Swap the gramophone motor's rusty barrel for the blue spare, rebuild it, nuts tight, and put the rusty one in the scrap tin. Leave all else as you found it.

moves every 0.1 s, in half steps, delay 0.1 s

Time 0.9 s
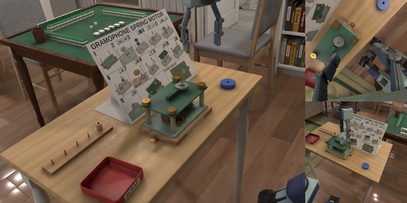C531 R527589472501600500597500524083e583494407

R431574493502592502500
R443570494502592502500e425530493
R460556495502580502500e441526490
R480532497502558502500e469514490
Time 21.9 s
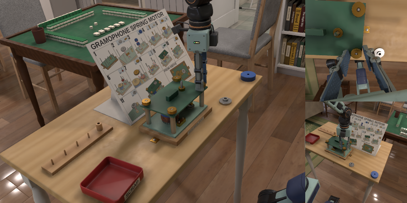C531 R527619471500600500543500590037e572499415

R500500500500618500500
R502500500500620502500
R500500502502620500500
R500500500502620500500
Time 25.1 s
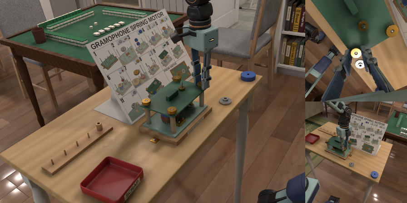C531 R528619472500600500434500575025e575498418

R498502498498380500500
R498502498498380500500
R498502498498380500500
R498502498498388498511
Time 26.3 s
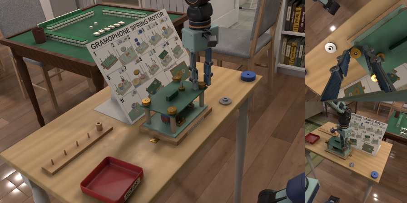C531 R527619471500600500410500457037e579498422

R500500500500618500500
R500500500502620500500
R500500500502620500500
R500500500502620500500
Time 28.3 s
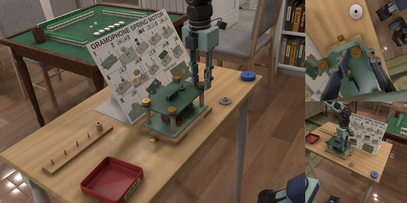C531 R527619471500600500562500421037e563501407

R500500500502612500481
R500500500502572502500
R500500500500518502500
R500500500500454500500
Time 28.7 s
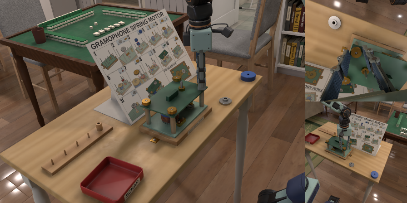C531 R527619471500600500492500400030e558503403

R500500500500404498500
R500500500500384498500
R500500500498380498500
R500500500498380498500
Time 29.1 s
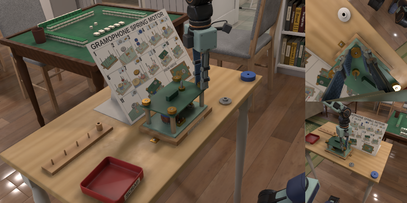C531 R527619471500600501547500412025e563501406

R500502500498380498500
R500502500498380498500
R500502500496382498500
R498502500496380498500
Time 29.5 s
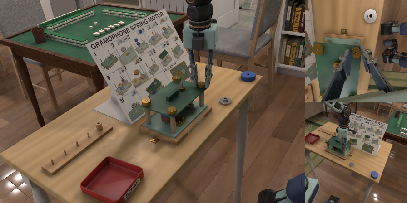C531 R528619471500600501598500481025e568499411

R498502500498380498500
R498502500500380500500
R498502500500380500500
R498502500498380498500e505500508
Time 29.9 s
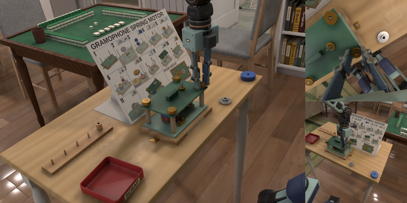C531 R528618471500600500576500565025e572498414

R498502500498380498500
R498502500500378498500
R498502500500380500500
R498502500498382500500
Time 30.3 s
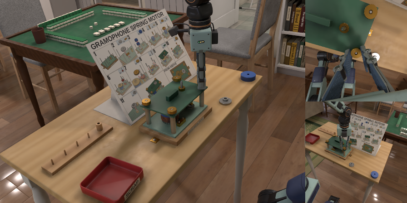C531 R528618471500600500495500600025e574498416

R498502500498380500500
R498502500498378500500
R498502498498380500500
R498502498498382500500
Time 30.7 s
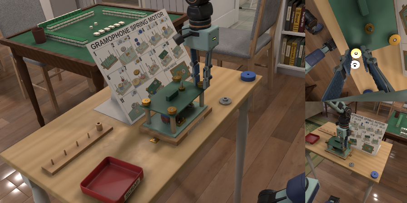C531 R528618471500600500419500559025e576498419

R498502498498380498500
R498502498498380498500
R498502498498388500512
R498502498498428500500
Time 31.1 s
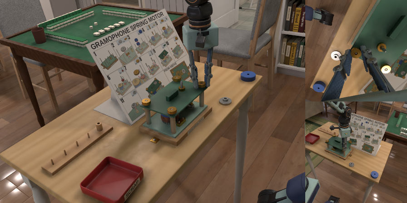C531 R528618472500600500403501474025e578498421

R498502500500482500500
R500500500500544500500
R500500500500594502500
R500500500502618500500
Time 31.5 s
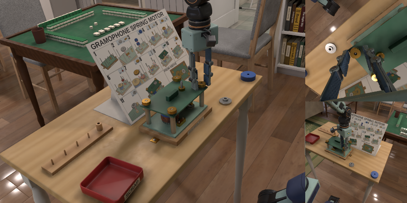C531 R527619471500600500410500457037e579498422

R502500500502620500500
R500500500500620500500e485500485
R500500502500620500500
R500500500502620500500
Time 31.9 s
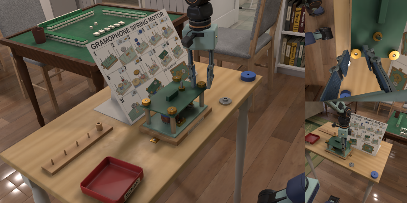C531 R528619471500600500410500543037e576498419

R500500500502620500500
R500500500500620500500
R500500502500622500500
R500500500502618500500
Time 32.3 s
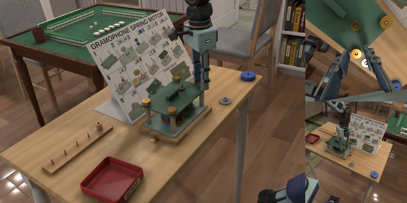C531 R527619471500600500478500598037e574498417

R500500500502618500500
R500500500502618502500
R500500500502620502500
R500500500500620500500
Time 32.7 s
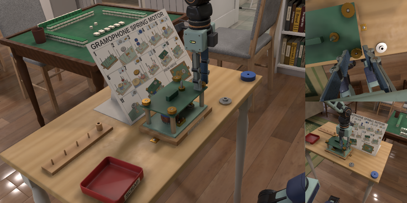C531 R527619471500600500562500578037e572499415

R500500500500620500500
R500500500502620502500
R502500500502620502500
R502500500500618500500e477506480
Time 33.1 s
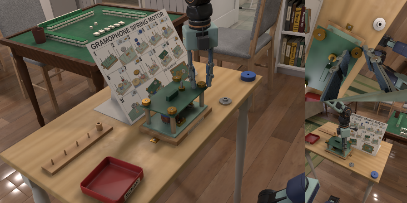C531 R527619471500600500600500499037e569499412

R500500500500620500500
R498498500502618500500
R500498500502620502500
R500500500502620502500
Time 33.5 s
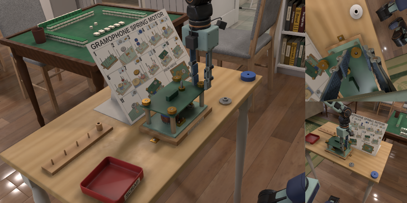C531 R527619471500600500562500422037e564501408

R502500500500622500500
R500500500500622500500
R500500500502612500481
R500500500502570500500
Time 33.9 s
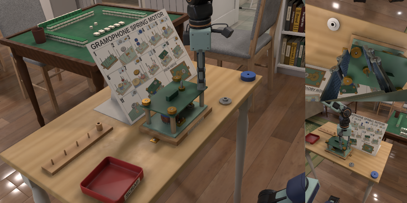C531 R527619471500600500477500403037e558503403

R498500500500526500500
hold
hold
R500500500500450500492
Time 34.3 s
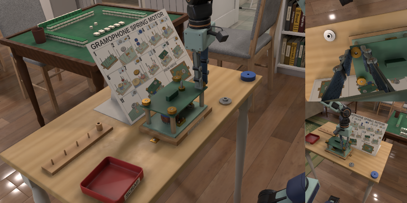C531 R527619471500600500447500415026e555505400

R500502500500400500500
R500502500498380500500
R500502500498380500500
R500502500498380500500
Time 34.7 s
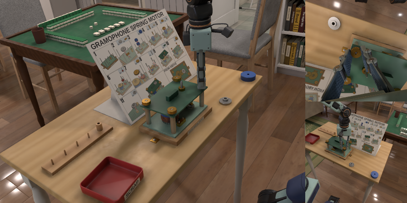C531 R527618471500600500503500400025e560502404

R500502500498380498500
R500502500498380498500
R500502500498380498500
R500502500498380500500e513498515
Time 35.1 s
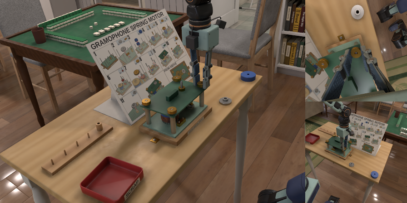C531 R527618471500600501580500440025e566500409

R498502500498382498500
R498502500498382498500
R498502500498380498500
R498502500498380500500
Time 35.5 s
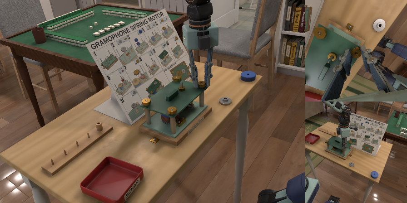C531 R528618471500600500597500526025e569499412

R498504500498378500500
R498504500498380500500
R498504500498382500500
R498504500498380500500
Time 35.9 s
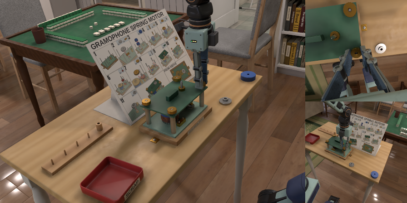C531 R528618471500600500540500592025e573498415

R498504500500380500500
R498504500500380500500
R498504500498380498500
R498504500498380498500
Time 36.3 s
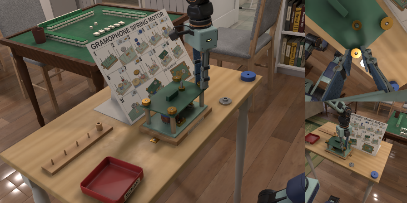C531 R528618471500600500453499588025e576498418

R498504500498382500500
R498504498498380500500
R498504498498380500500
R498504498498380500500e502500506
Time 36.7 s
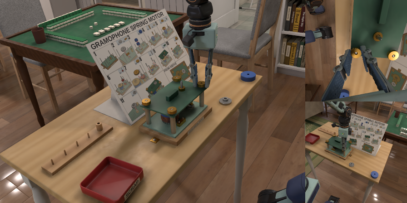C531 R528618472500600500402500518025e578498420

R498504498498386500512
R498504498500428500500
R498504498500480500500
R500500500500544500500
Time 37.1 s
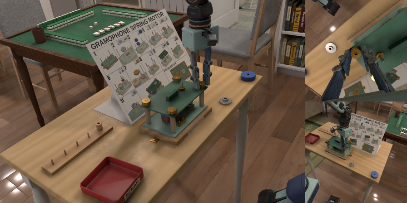C531 R527618471500600500416500446033e579498421

R500500502500594500500
R500500500500616500500
R500500500502620500500
R500500500502622500500
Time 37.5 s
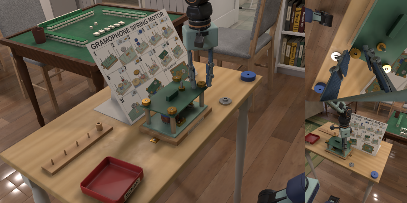C531 R527618471500600500400500499037e577498421

R500500500502622502500
R500500500500620502500
R502500500500620500500
R500500500500620500500
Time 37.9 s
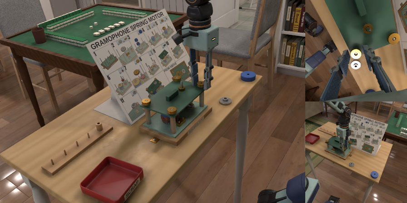C531 R527618471500600500438499578037e576498418

R500500500502618500500
R500500500502620500500
R500500500500620500500
R500500500500618502500
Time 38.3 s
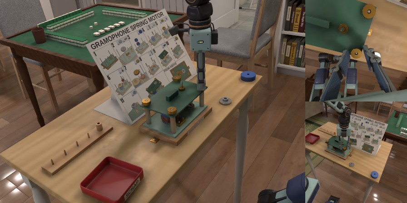C531 R527618471500600501523499597037e573498416

R500500500502620502500
R500500500502620500500
R500500500500618500500e479506483
R500500502500620502500
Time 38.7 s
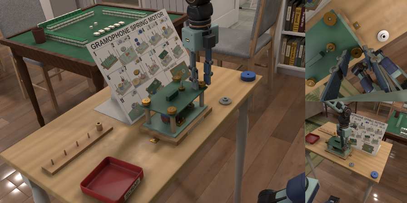C531 R527618471500600501590500544037e571499413

R500500500502620502500
R502500500500620500500
R500500500500618500500
R500500500502620500500
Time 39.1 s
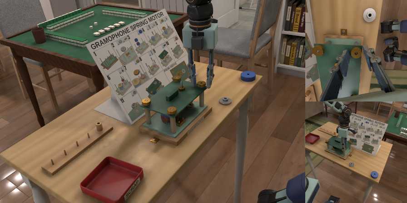C531 R528618471500600500590500456037e567500410

R500500500502620500500
R500498500502618502500
R500498500502612502481
R500500500500572500500
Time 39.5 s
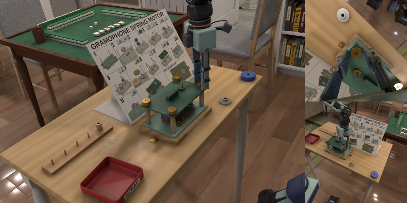C531 R527618471500600500522500402037e562501406

R500502500500520500500
R500500502500454500500
R500500500500404500500
R500500500500384498500
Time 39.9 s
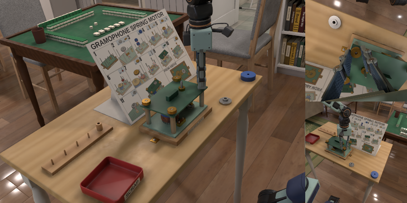C531 R527618471500600500505500400025e561502405

R500500500498380498492
R500500500498378498500
R500502500498380500500
R500502500498380498500
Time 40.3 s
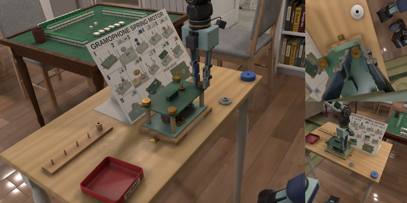C531 R527618471500600501580500440025e566500409

R500502500498380498500e509498513
R498502500498380498500
R498502500498380498500
R498502500498380498500
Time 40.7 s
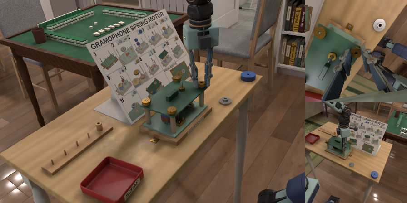C531 R528618471500600501597500525025e570499412

R498502500498380498500
R498502500498378500500
R498502500498380500500
R498502500500380500500
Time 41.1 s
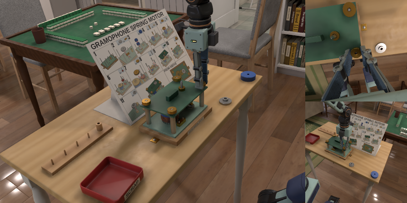C531 R528618471500600500540500592025e573498416

R498502500498380500500
R498502500498380500500
R498502498500380500500
R498502498500380500500
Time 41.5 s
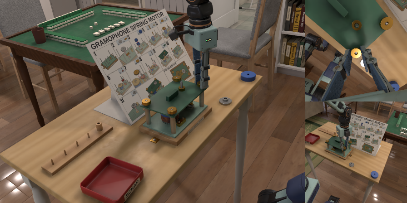C531 R528618472500600500453500588025e576498418

R498500498498380498500
R498500498498382498500
R498498498498382500500
R498498498498380502500e506498504
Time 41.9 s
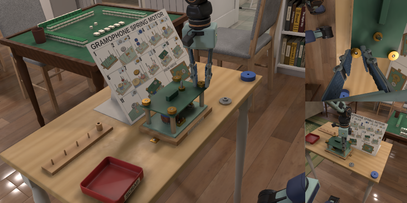C531 R528618472501600500402501518025e578498420

R498498498498388500500
R498498498500430500500
hold
hold
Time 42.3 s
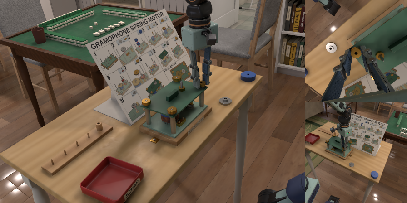C531 R528618472501600500416501446025e579498421

R498500498500500500500
R498496498500508500500
R500484500500544500500
R502472502500582502500
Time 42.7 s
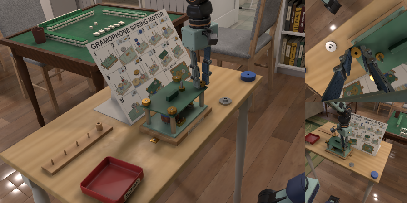C531 R528617472500600500416501446025e579498421

R513478511500600502500
R526492524500606500500
R545512541500606500500
R562528552500604500500
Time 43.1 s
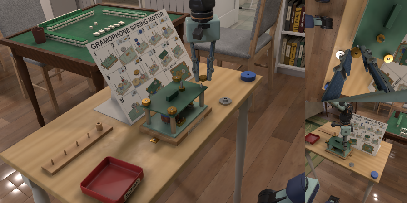C531 R530613474500600500401500512025e580497419

R568538558502602500500
R568542560502602498500
R566546558502602498500
R566552556502604500500
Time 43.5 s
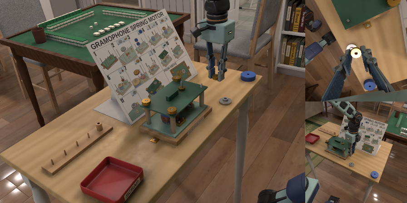C531 R544621486500600500437500578025e578499425

R566554556502604500500
R562556552502604500500
R551560545502604500500e463536545
R540560535502596500500
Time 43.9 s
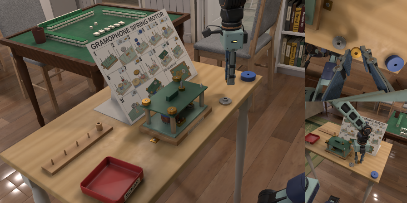C531 R557633498500600499511501599025e573505435

R523546520504566498500
R511530507502536498500
R500516500502516500500
R500510500
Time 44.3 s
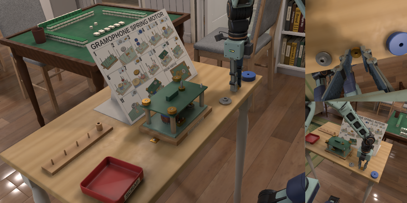C531 R563643503500600500559500581025e566511441

hold
hold
R500500500
hold
hold
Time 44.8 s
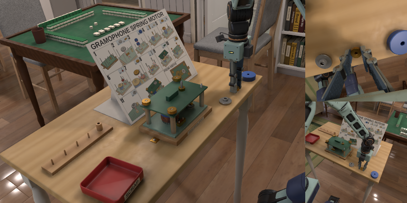C531 R563644503500600500561500579025e566511442

R500500500500500500500
R500500500500500500517
hold
hold
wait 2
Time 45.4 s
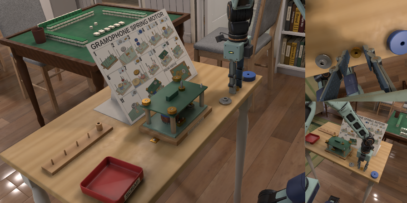C531 R563644503500600500561500579043e566511442

hold
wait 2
R500482500
R498462498500508500500
R488442495500544500500
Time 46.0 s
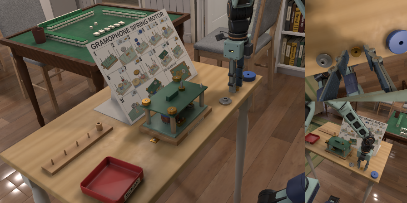C531 R563641503500600501561499579042e567511441

R474432494500584500500
R455432487500606500500
R439438482500610500500
R424448479502610500500
